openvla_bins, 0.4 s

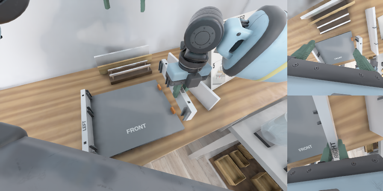R 127 -8 396, 1 61 79, 97 -18 13, 18. L -62 -291 358, 0 60 80, 98 18 -13, 110. Base. Head 13 53. Camera 440, 0 -61 -80

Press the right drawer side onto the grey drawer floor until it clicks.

120 141 164 128 115 111 2 128 128 128 128 128 128 255 128 128 128 128 128
